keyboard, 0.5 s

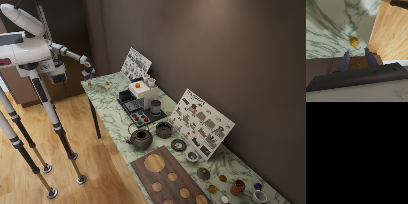R -593 889 1447, -29 92 26, -68 0 -74, 46. Base. Camera 964, 3 62 78, 100 -4 0

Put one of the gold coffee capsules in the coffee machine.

> d2 f10 w1
